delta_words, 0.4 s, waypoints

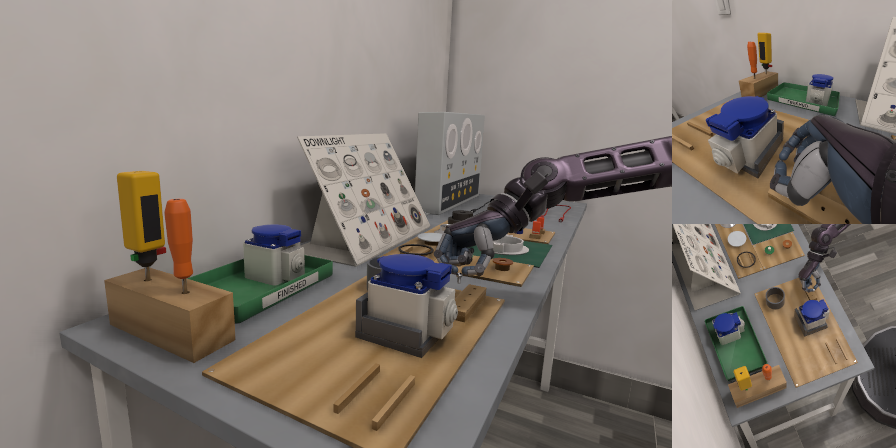R 180 217 594, -29 79 -55, -89 -1 45, 0, tips 15 29 91, 16 45 92, 5 37 56, -8 35 50, -18 34 45. Base. Camera 283, 0 23 97, 100 0 0

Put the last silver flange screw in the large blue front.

R left 17 up 42 near 20 tipnear 7 cw 14 tipleft 5t500503498i501496498m500500501r500500500l500500500 B500500500
